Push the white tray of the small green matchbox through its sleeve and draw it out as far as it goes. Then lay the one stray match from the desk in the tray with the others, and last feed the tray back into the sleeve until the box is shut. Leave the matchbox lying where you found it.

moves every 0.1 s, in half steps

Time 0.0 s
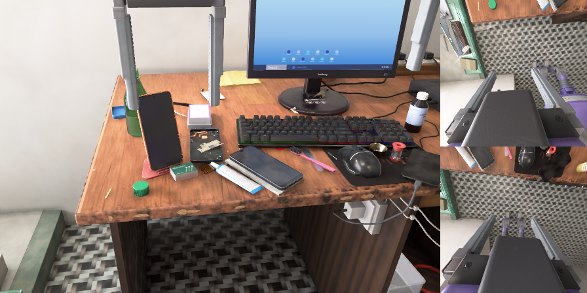C529 R577534373500600500599500516080e637464287 L487539347500600500599500516080e553462267

R500500500500500500497 L500500500500500500497
R493504501500500504500 L499504506500494500500
R480512504499502513500 L499510517500484500500
R468520507500504520497 L497516527500476500497
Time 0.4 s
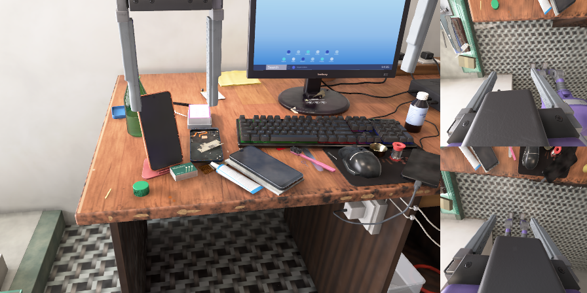C529 R574536373494600500599506515074e637464288 L487540349500600500597500524074e552462268

R456526509500504524500 L496518533500468500500
R453526507500504529497 L496520538500464500497
R452526509499504530500 L496522538500464500500
R452526509499504530497 L496522538500464500497
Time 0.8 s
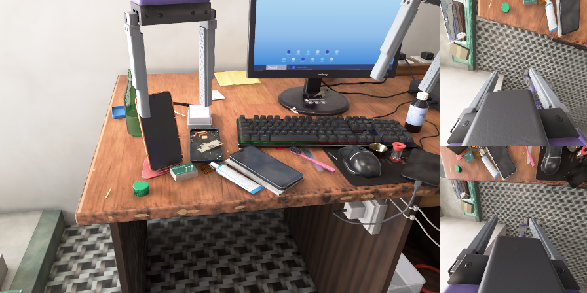C529 R564542375473596500595527512068e637465289 L486545357500600500587500549068e548465274

R452528509499504530500 L497520540500464500500
R452528509499504530497 L495520540500464500497
R452526509499504530500 L496522538502464501500
R452524509500504529497 L496522538502464501497
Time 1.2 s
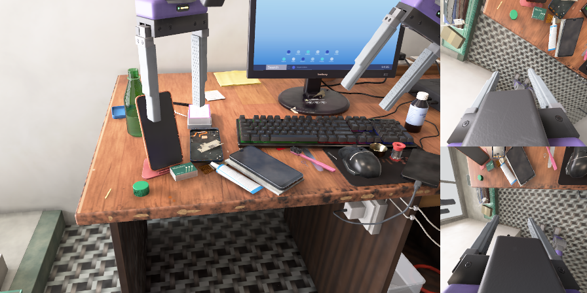C529 R553548377452587501587548509062e636466291 L486550366500600500570500571062e544468281

R452524509500504529500 L496522538500464500500
R452526509498504530497 L496522538500464500497
R454524510498504530500 L496520538500464500500
R454522510499506530497 L496520538500464500497
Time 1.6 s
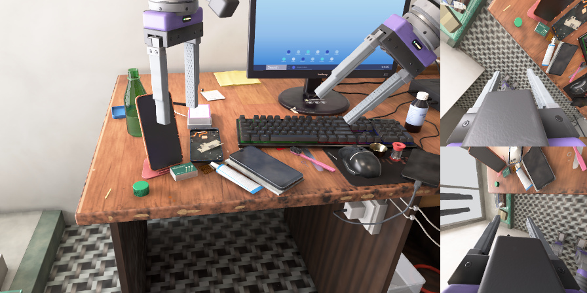C529 R543553380433575503575566506056e634468295 L485554374500600499547501588056e541473287

R454524510499504530500 L496522538500464500500
R454524510500504529497 L496522538502464501497
R456524511500504529500 L496522538502464501500
R456522509499504530496 L496520538500464500500
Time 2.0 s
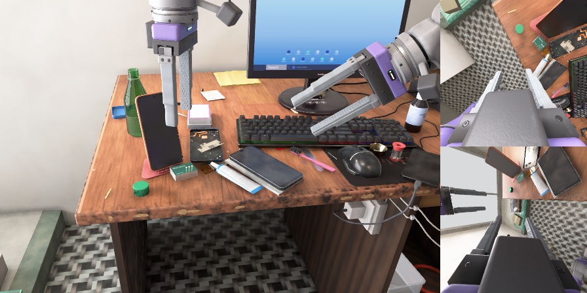C529 R532559382418558505558582504049e630472302 L484559383500600500521500598053e538478294

R456522511499504530500 L496520538500464500500
R456522511498504528500 L495522540500464500500
R456522509498504528500 L495522540500464500500
R456522511499504530500 L496524538502464501500
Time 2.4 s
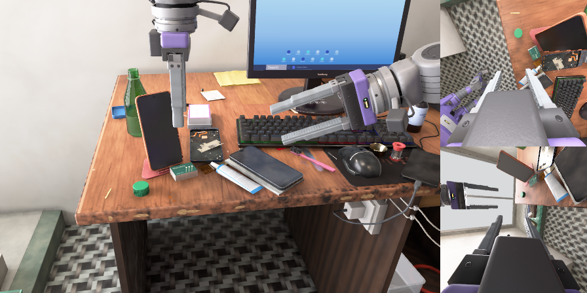C529 R523564384408538508538592502049e624480310 L483564391500600499493501600053e535485301

R456522509499504530500 L497528540502464501500
R456522509500504529500 L496532542501464498500
R456522511500504529500 L495536544501464498500
R453526512500506529500 L495548544500466500500
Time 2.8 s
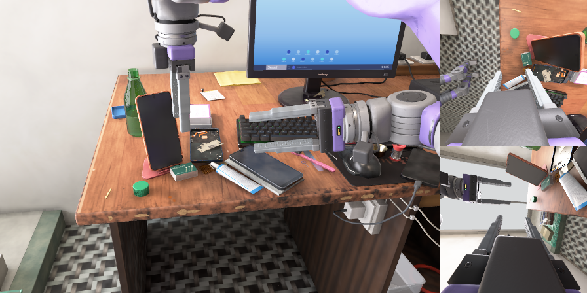C529 R513569387402516511516599501049e617491319 L482572401500600500466500594053e532495309

R451528511498506528500 L495560546500470500500
R445532510498504523500 L496570542502480501500
R440536510499502517500 L496578533502490501500
R448530507500500509500 L497570525
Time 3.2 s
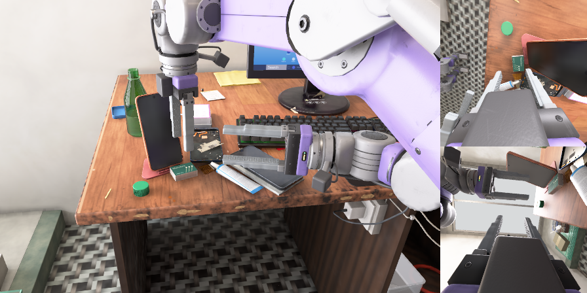C529 R500576389401501513501600500049e608507325 L482588409500600500453500589053e529509316

R463522505 L498554519
R478514501 L500532511
R491506500
hold
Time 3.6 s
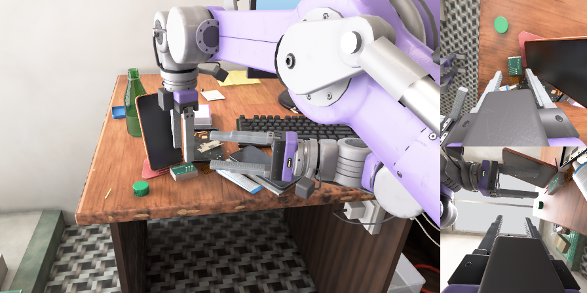C529 R496578389401500513500600500049e604512325 L481593411500600500454500589053e528516319

hold
L502504501500500500497
L509518509
L517534516499502502500
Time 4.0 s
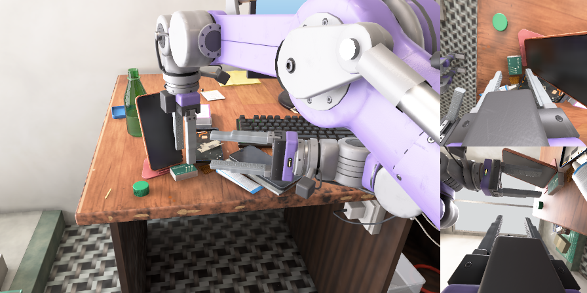C529 R496578389401500513500600500049e605512325 L483596412500600500454500589053e528517319

L515538516
L509536509
L503532503500500500497
L500528500500500500497
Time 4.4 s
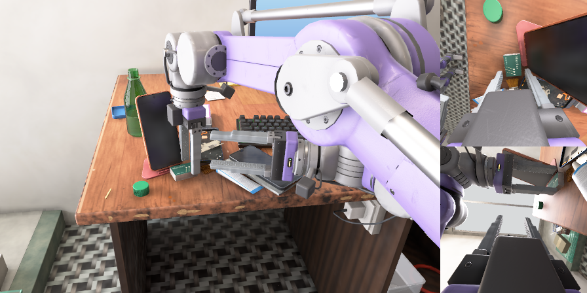C529 R496578389401501513501600500049e605512325 L485604414499600500454500589047e529522321

L500518500
L500506500501500498497
hold
L498500499500500500497
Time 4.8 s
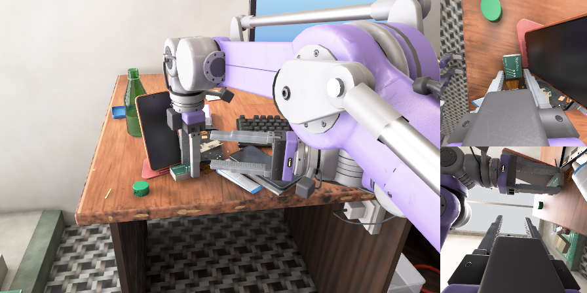C529 R496578389401501513500600500049e605512325 L484605414500600500454500589041e528523322

L500500500
L500500500500500500497
hold
L500500500500500500497
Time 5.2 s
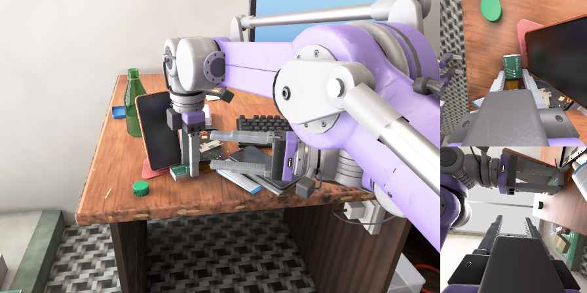C529 R496578389401500513500600500049e605512325 L484605414500600500454500589036e528523322

hold
L500500500500500500497
hold
hold
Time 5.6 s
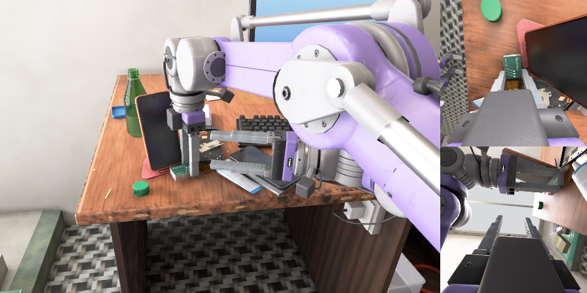C529 R496578389401500513500600500049e605512325 L484605414500600500455500589036e528523322

hold
L500474500
L501450498500502500500
L497438488500510500500
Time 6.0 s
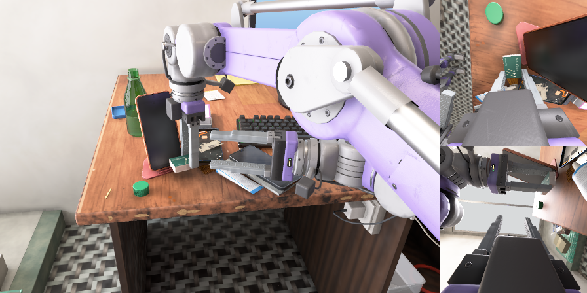C529 R496578389401500513500600500049e605512325 L484598413500600500456500590036e529520321

L494438475500520500500
L492454464500528500500
R498500499 L491474456500534500500
R487500501 L490484454500536500500
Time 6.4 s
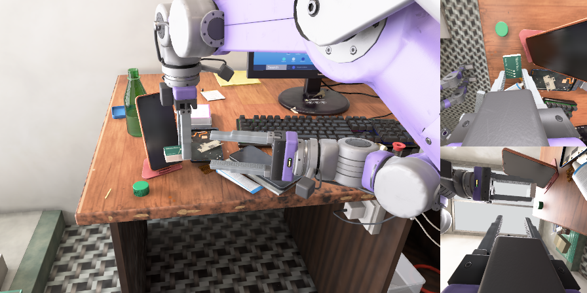C529 R496578389401500513500600500049e604512325 L482589405500600500477500597036e530507315

R472500503 L488486453500536500500
R463500505 L488488453498536499500
R463502505 L489488456498536499500
R465502504 L490490460500532500500
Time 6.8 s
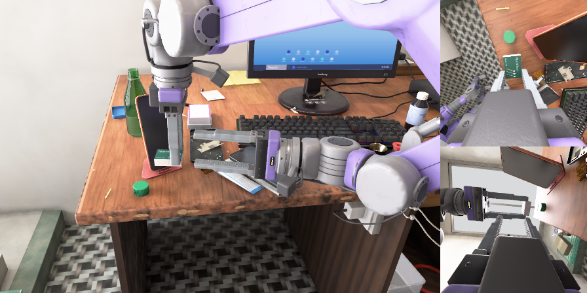C529 R488579390401500513500600500049e602515325 L480587395500600500505500600036e530497309

R472500503 L493492468499524502500
R486500502 L497496483497514501500
hold
R499500502
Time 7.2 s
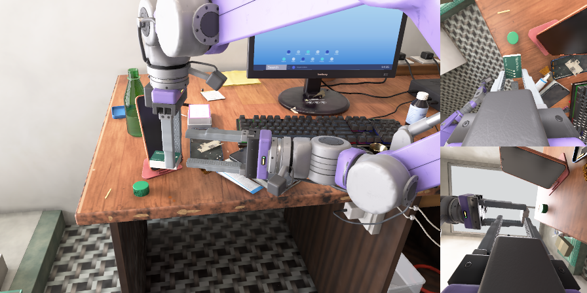C529 R485579391401500513500600500049e600517324 L479586392499600500514501599036e530493307

L500500500
R498500499
R488498501499502502500
R477498503 L500500500
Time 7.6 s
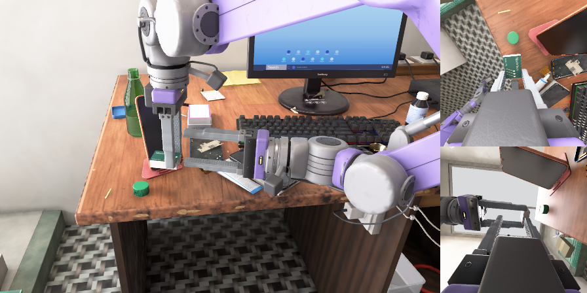C529 R483578391401500514500600500049e599518324 L479586392499600499513501599036e530494307

R477500503
R481500502
R490500502
hold
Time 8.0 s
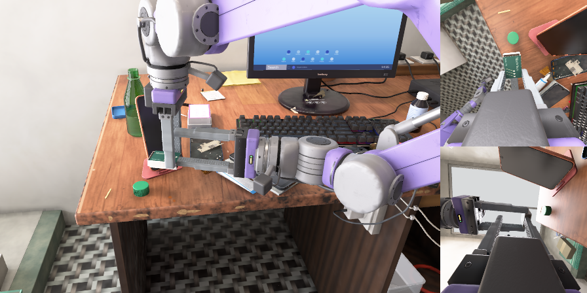C529 R480578392401500514500600500049e598520324 L479586392499600499513501599036e530493307

hold
R495500502
R488500501
R486500502502500501500
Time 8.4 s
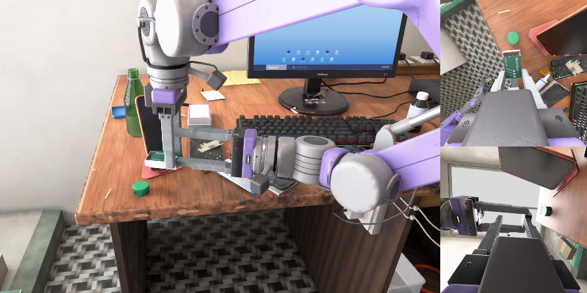C529 R478578392401500514500600500049e597521324 L479586392499600499513501599036e530493307

R488500501
R493500501
R498500499
R512500497
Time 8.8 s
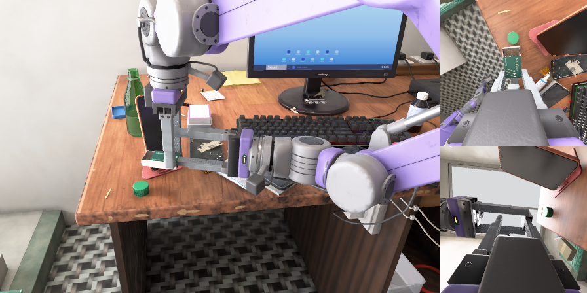C529 R478578392401499514499600500049e597522324 L479586392499600499513501599036e530493307

R526500496
R530500496
R526502496
R515516500
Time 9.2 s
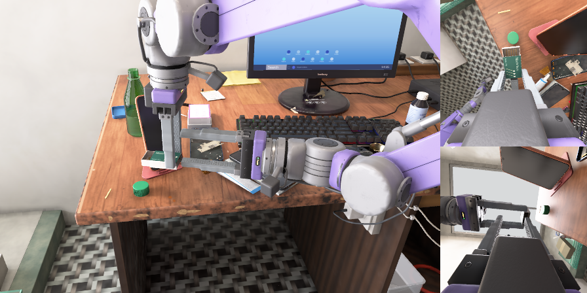C529 R483579391401499514499600500049e599519324 L479586392499600499513501599036e530493307

R504530500500500500497
R496534500
R490530502
R481518502500500500497
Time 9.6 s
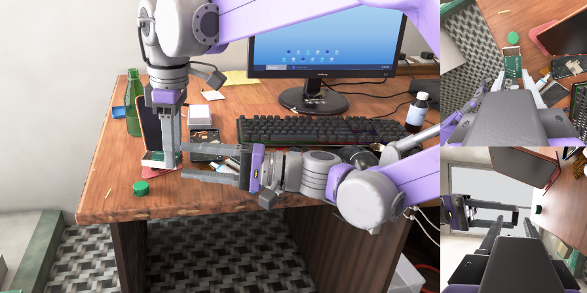C529 R482586392401499514499600500043e598524325 L479586392499600499513501599036e530493307

R472506503
R472500503499500497497
R477500503
R486500502500500500497
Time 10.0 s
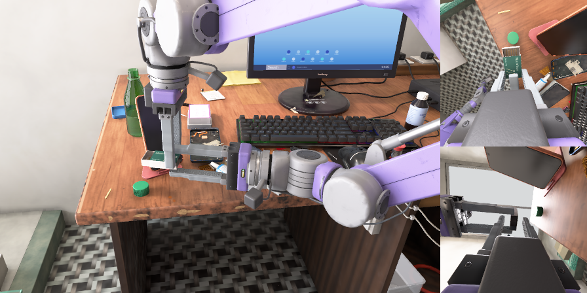C529 R477586392401500514500600500037e596528325 L479586392499600499513501599036e530493307

R496500500
R500500500500500500497
hold
R500500500500500500497
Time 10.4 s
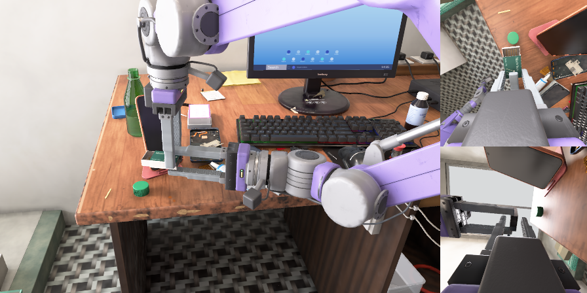C529 R476586392401500514500600500031e595529324 L479586392499600499513501599036e530493307

hold
R500500500500500500497
hold
R500500500500500500497
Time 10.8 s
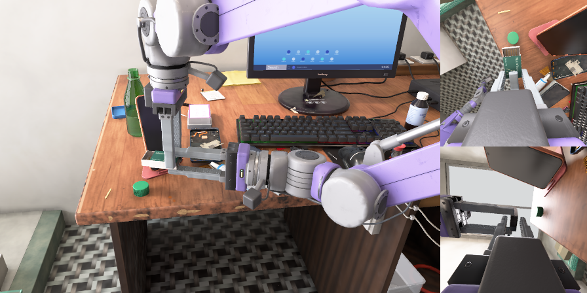C529 R476586392401500514500600500025e595529324 L479586392499600499513501599036e530493307

hold
R500500500500500500497
hold
R500500500500500500497
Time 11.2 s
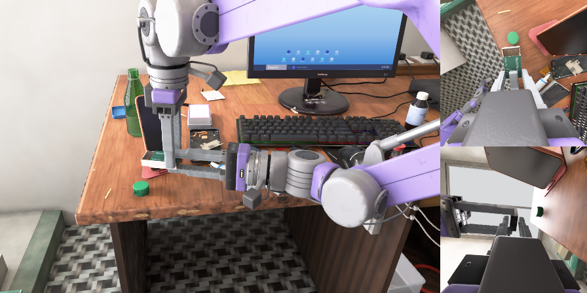C529 R476586392401500514500600500019e595529324 L479586392499600499513501599036e530493307

hold
R500500500500500500497
hold
R500500500500500500497
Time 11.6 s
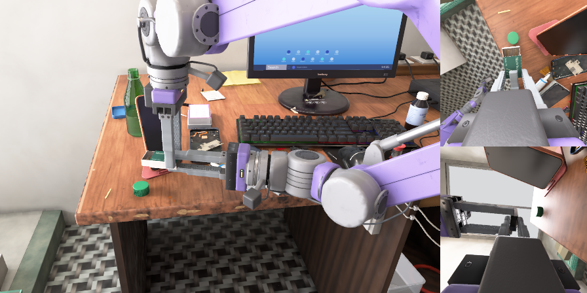C529 R476586392401500514500600500015e595529324 L479586392499600499513501599036e530493307

hold
R500500500500500500497
hold
hold
